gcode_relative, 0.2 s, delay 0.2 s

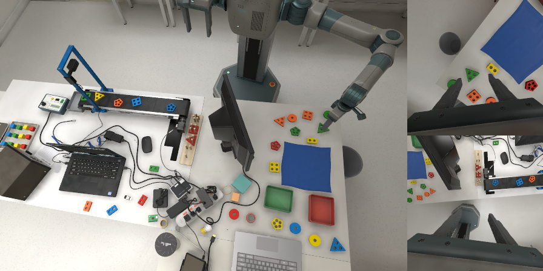R 528 -108 545, 0 0 -100, 0 -100 0, 80. L 508 570 119, 0 0 -100, 88 -48 0, 80. Base. Camera 1238 281 1265, -35 -23 -91, -38 92 -9

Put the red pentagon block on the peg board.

M100 (base) -4.5 52.1 -2.2
